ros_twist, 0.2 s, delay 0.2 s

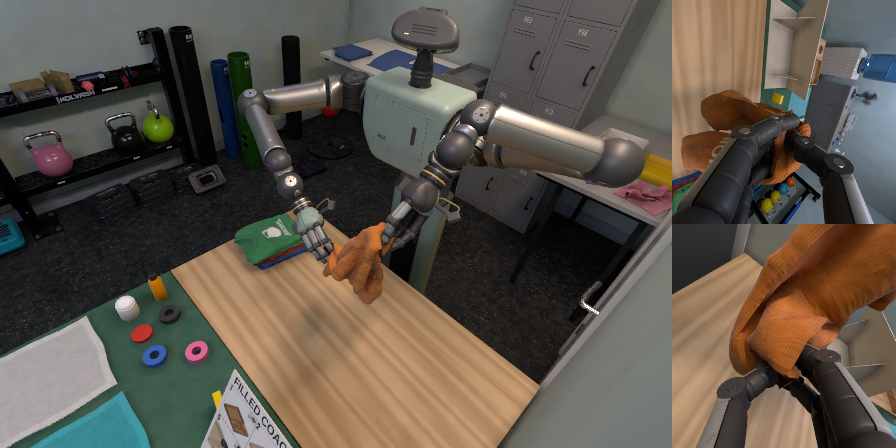R 505 81 1049, 13 84 -53, 78 25 57, 0, tips 0 -5 144, 23 -4 144, 0 11 150, -23 -6 143. L 524 278 1262, 73 -8 -68, 69 2 73, 0, tips 0 9 145, 23 7 143, 0 -7 149, -23 1 144. Base. Camera 1040 601 1824, -55 -51 -66, -70 71 3

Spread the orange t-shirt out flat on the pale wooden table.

right_twist: {linear: {x: -0.007, y: -0.034, z: 0.072}, angular: {x: -0.21, y: -0.61, z: 0.19}}
right_gripper: {position: 0.000}
right_thumb: {thumb_x: 0.000, thumb_y: 0.000, thumb_z: 0.000}
right_index: {index_x: 0.000, index_y: 0.000, index_z: 0.000}
right_middle: {middle_x: 0.000, middle_y: 0.000, middle_z: 0.000}
right_ring: {ring_x: 0.000, ring_y: 0.000, ring_z: 0.000}
left_twist: {linear: {x: -0.002, y: 0.009, z: -0.027}, angular: {x: -0.06, y: 0.09, z: -0.05}}
left_gripper: {position: 0.000}
left_thumb: {thumb_x: 0.000, thumb_y: 0.000, thumb_z: 0.000}
left_index: {index_x: 0.000, index_y: 0.000, index_z: 0.000}
left_middle: {middle_x: 0.000, middle_y: 0.000, middle_z: 0.000}
left_ring: {ring_x: 0.000, ring_y: 0.000, ring_z: 0.000}
cmd_vel: {linear: {x: 0.000, y: 0.000}, angular: {z: 0.00}}
